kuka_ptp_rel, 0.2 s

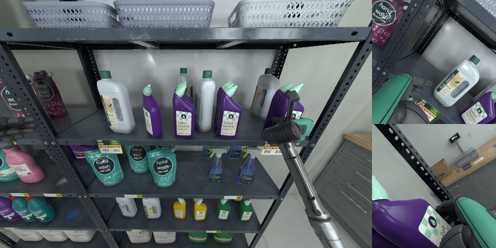R joints 25 22 -6 117 -35 -87 123, 548 -397 85, 94 -21 -25, -22 -98 0, 78, tips 13 1 124, 21 94 126, 4 94 126, -13 93 122, -27 92 108. L joints -6 33 65 133 87 -82 62, 338 394 149, 55 -79 -26, -82 -57 0, 96, tips 15 17 120, 21 -110 122, 4 -111 122, -12 -112 119, -28 -109 99. Torso joints 430. Base. Camera 93 1 299, 89 1 -46, 1 -100 0

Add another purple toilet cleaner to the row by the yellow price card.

R: PTP_REL {A1 1.98, A2 -0.71, A3 -0.71, A4 -3.23, A5 -0.48, A6 1.20, A7 0.57}
R: GRIP(63.4)
L: PTP_REL {A1 0.01, A2 0.03, A3 -0.05, A4 -0.03, A5 -0.03, A6 0.03, A7 0.01}
